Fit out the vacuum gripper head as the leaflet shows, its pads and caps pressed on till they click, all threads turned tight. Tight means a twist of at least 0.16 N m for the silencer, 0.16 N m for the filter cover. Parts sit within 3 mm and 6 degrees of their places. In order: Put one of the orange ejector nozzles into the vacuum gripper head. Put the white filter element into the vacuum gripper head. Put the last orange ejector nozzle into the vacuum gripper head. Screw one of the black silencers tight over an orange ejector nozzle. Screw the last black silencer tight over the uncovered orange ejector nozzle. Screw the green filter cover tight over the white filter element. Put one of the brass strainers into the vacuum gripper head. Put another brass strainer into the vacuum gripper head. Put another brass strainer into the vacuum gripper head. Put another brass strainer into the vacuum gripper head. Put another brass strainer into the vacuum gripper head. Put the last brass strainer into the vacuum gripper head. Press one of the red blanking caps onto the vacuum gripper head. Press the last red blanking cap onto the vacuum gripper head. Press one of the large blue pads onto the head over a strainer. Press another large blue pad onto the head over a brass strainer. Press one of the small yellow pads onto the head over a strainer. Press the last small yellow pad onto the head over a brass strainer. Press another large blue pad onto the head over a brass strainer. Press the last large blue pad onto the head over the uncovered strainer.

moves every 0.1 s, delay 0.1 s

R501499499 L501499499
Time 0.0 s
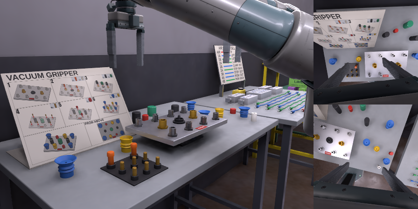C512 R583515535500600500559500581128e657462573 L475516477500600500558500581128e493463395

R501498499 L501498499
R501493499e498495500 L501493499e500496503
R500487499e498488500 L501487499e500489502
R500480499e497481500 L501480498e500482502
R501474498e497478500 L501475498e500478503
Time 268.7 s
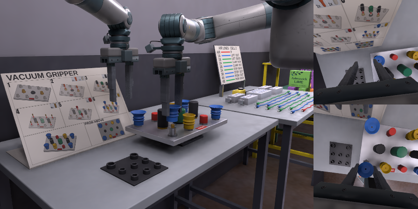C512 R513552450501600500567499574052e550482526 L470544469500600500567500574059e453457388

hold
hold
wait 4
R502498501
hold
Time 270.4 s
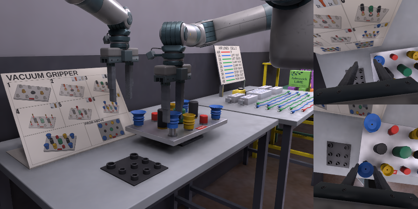C512 R514557450500600500567500574052e551485526 L470544469500600500567500574059e454457388

hold
hold
R502500500
R502497500
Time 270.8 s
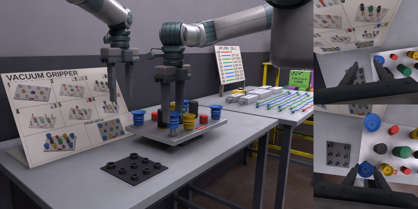C512 R514557450501600500567499574052e551485526 L470544469500600500567500574059e453457388

hold
hold
R502499499
R502501499
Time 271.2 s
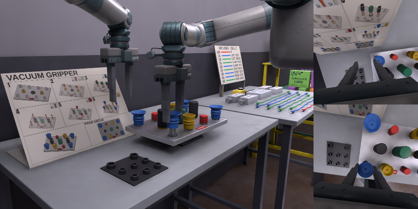C512 R514557450500600500567500574052e551485526 L470544469500600500567500574059e454457388

R502503500
R501504500
R501503500
hold
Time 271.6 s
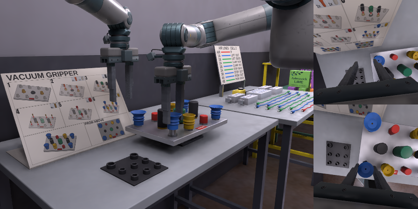C512 R514558450500600500567500574052e551485526 L470544469500600500567500574059e454457388

hold
hold
R501505500
R501510500
R501514500
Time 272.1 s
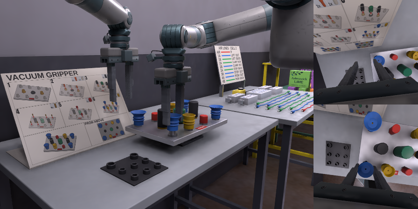C512 R514560450500600500567500574052e551486526 L470544469500600500567500574059e454457388

R501514500
R501513500
R501512500
R501513500
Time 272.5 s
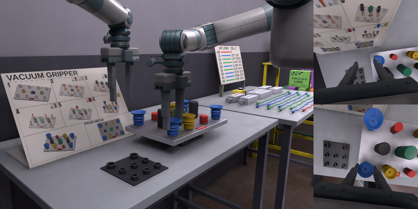C512 R514563450501600501567499574052e551488525 L470544469500600500567500574059e453457388

hold
hold
hold
hold
